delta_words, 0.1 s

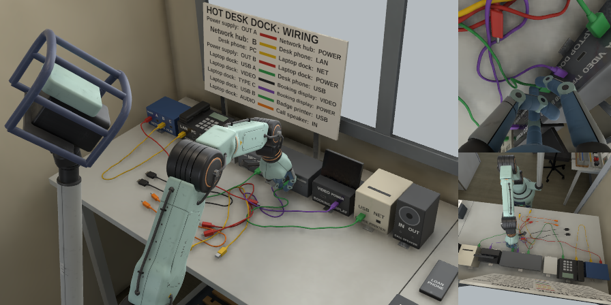R 85 1135 1396, 19 96 21, 63 -28 72, 17, tips 0 29 102, 10 4 147, -9 4 147. Base. Camera 1179, -4 58 81, 100 7 0

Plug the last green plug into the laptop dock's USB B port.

R right 3 down 1 away 3 tipaway 0 close 1t500500501i499501500m501502499
